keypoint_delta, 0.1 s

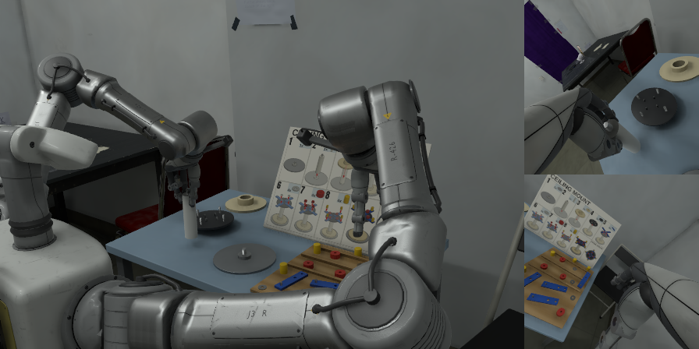R 182 373 861, 0 100 0, 68 0 73, 104, tips 9 -10 133, 25 112 135, 7 113 135, -11 113 131. L -216 476 1272, 0 100 0, 61 0 -79, 25, tips 15 -28 134, 26 -71 136, 6 -68 135, -11 -45 61. Base. Camera 611, -1 31 95, 100 5 0

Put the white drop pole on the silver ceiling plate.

R501501499500499501500499501 L538491476493499514506499486t503472490i498516495m500512495r500498499 B500500500
